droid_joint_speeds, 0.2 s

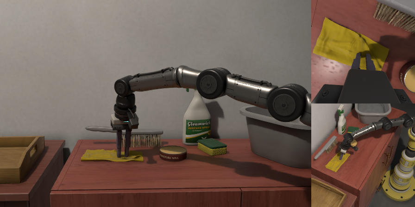R joints -5 74 -2 30 -9 67 41, 698 22 836, 20 -13 -97, -55 -84 0, 14. Camera -82 823 1213, 62 -77 -18, -78 -63 1

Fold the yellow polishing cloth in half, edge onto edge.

[0.03, -0.20, 0.12, 0.25, -0.01, -0.18, -0.01, 0.87]
